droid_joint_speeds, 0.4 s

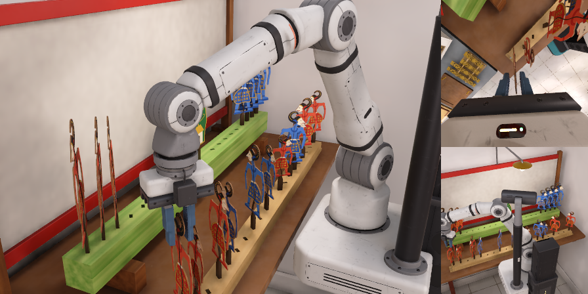R joints -68 26 85 1 70 105, 267 525 1043, -1 0 -100, -60 -80 1, 22. Torso joints 447. Base. Camera -90 1073 1468, 42 -82 -38, -89 -46 0

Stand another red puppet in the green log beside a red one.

[-0.01, 0.00, 0.00, -0.02, 0.00, 0.02, 1.00, 0.000, 0.000, 0.000, 0.000]
